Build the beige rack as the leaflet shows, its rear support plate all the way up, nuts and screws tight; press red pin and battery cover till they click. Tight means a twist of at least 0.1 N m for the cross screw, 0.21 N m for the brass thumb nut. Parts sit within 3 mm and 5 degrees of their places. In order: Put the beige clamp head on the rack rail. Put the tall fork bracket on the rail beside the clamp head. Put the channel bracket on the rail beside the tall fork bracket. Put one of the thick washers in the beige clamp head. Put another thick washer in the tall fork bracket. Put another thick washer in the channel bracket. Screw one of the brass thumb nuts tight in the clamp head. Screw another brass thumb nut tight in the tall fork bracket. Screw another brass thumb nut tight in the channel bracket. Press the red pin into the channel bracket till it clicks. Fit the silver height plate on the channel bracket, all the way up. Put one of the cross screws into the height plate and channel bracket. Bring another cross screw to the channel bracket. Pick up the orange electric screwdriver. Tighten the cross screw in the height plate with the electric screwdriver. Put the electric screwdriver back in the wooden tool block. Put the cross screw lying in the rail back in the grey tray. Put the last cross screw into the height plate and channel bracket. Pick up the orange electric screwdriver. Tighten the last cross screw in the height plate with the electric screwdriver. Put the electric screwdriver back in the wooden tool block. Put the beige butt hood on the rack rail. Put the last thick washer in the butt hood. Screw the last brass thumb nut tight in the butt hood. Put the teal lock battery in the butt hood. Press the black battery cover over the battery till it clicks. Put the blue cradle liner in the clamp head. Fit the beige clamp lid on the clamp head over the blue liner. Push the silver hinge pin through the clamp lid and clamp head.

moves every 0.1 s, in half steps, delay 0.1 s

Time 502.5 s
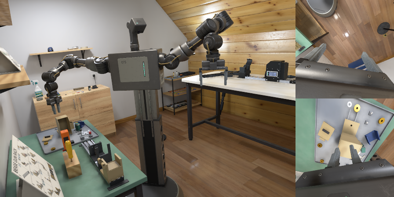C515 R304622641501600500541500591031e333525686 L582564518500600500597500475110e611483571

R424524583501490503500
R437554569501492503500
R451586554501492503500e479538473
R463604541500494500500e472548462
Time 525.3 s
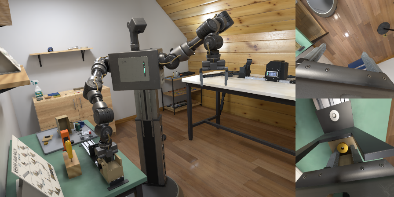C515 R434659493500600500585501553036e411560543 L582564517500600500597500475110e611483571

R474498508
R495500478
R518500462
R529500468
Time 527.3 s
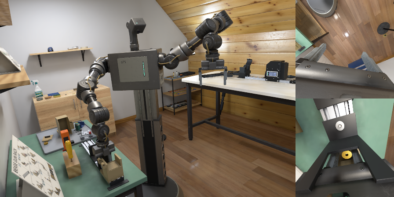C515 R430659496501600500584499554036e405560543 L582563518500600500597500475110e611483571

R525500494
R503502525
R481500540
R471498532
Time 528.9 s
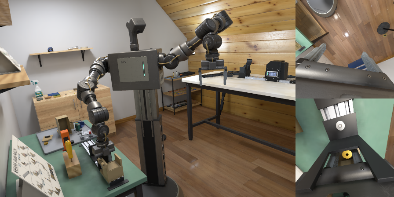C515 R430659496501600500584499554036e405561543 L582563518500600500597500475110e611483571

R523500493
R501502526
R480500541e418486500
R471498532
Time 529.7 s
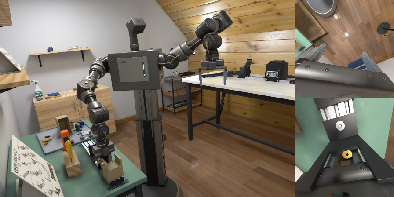C515 R429659497500600500585500553036e405561543 L581563518500600500597500475110e611483571

R522500495
R502502527
R482500541
R482498538
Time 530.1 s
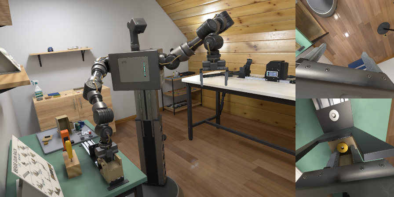C515 R434659493500600500585500553036e411561543 L582564517500600500597500475110e611483571

R494498522
hold
hold
hold
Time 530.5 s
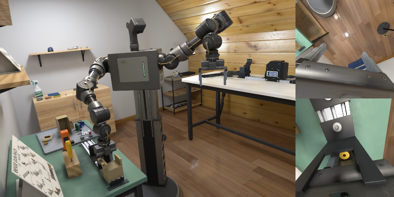C515 R431659498500600500585500553035e403561543 L582564518500600500597500475110e611483571

R492500493
R486500484
R495500469
R517500461
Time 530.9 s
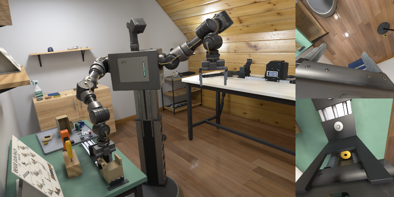C515 R429659497500600500585500553035e403561543 L582564518500600500597500475110e611483571

R526500469
R525500494
R503500525
R481500540
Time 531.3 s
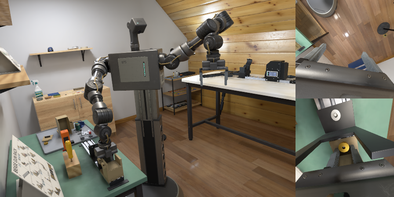C515 R434659492500600500585500553035e414562543 L582564518500600500597500475110e611483571

R471498532
R475498506
R496500476
R519500460
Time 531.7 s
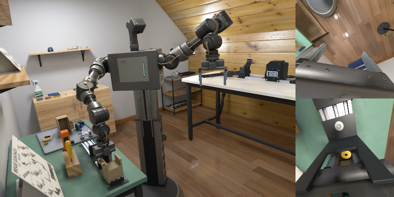C515 R429659497500600500585500553035e403561543 L581563518500600500597500475110e611483571

R527500467
R524500491
R502502527
R481500542
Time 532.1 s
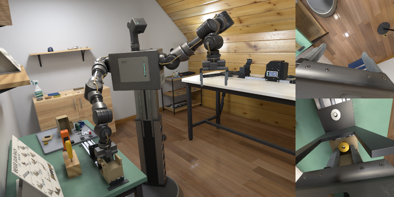C515 R434659492500600500585500553035e414562543 L583564517500600500597500475110e611483571

R470498533
R477498507
R495498474
R519500458
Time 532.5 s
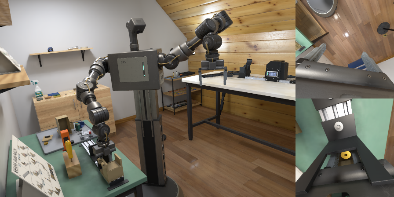C515 R429659497500600500585500553035e403562544 L581563518500600500597500475110e611483571

R529500468
R523500493
R502502527
R480500541
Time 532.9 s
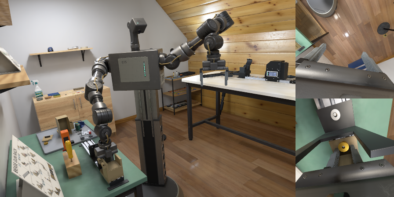C515 R434659492500600500585500553035e414563543 L583564517500600500597500475110e611483571

R470498533
R476498504
R496500472
R520502459
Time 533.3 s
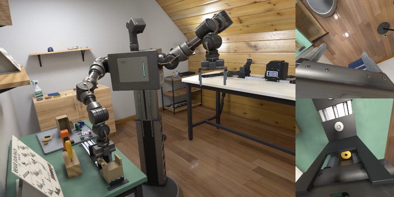C515 R429659497500600500585500553035e403562544 L581563518500600500597500475110e611483571

R527500467
R522500495
R501502526
R481500540
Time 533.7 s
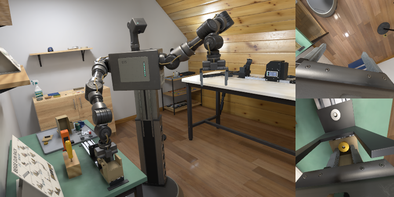C515 R434659492500600500585500553035e414563544 L583564517500600500597500475110e611483571

R471498532
R475498506
R497500475
R519502460
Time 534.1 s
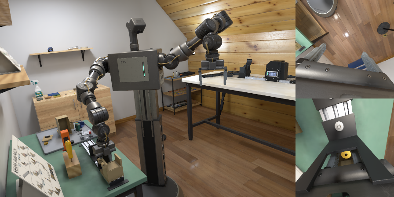C515 R429659497500600500585500553035e403563544 L581563518500600500597500475110e611483571

R527500467
R523500493
R503500525
R480500541
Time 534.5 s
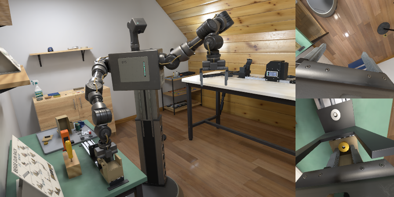C515 R434659492500600500585500553035e414563544 L583564517500600500597500475110e611483571

R471498532
R475498506
R497500475
R519502460
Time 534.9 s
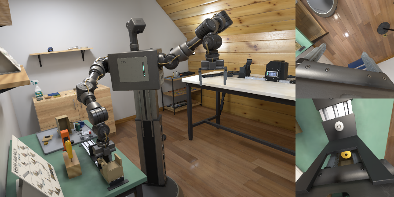C515 R430659497500600500585500553035e403563544 L581564518500600500597500475110e611483571

R527500467
R523500493
R502502524
R481500540e417492501
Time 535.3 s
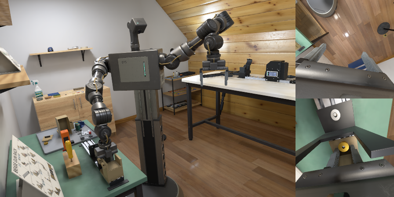C515 R434659492500600500585500553035e414564544 L583564517500600500597500475110e611483571

R471498532
R477498507
R497500475
R519500460
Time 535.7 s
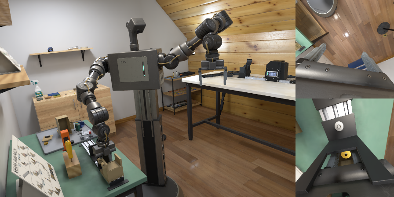C515 R429659497500600500585500553035e403563544 L581563518500600500597500475110e611483571

R529498468
R523500493
R502502524
R478500540
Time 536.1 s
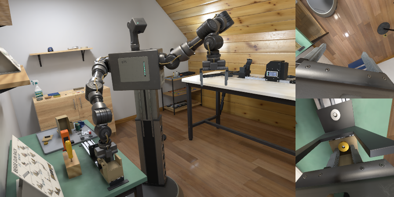C515 R434659492500600500585500553035e414563544 L583564517500600500597500475110e611483571

R471500532
R477498507
R497500475
R516500458
